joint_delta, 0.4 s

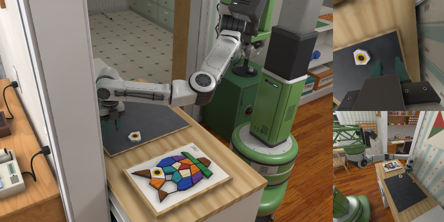R joints -37 70 78 72 -67 -95 -117, 893 -17 73, -1 0 -100, 100 -10 -1, 34. Torso joints 447. Base. Camera 1259 919 818, -46 -70 -55, -84 54 3

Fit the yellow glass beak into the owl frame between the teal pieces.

R657504473392513521393500 B500500500
